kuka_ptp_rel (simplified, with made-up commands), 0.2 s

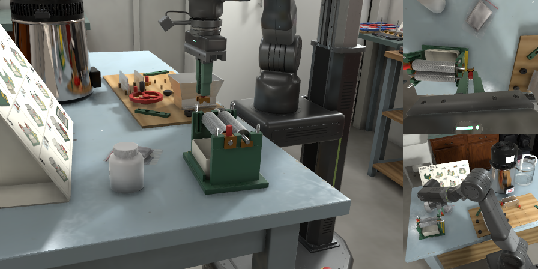R joints -48 33 75 0 72 44, 457 340 983, 0 -1 -100, 7 -100 1, 10. Torso joints 398. Base. Camera 823 1241 1256, -35 -86 -36, -93 37 3

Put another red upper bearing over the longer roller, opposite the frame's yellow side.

PTP_REL {A1 -3.71, A2 2.95, A3 -6.88, A4 -0.37, A5 4.36, A6 6.47}
GRIP(0.4)
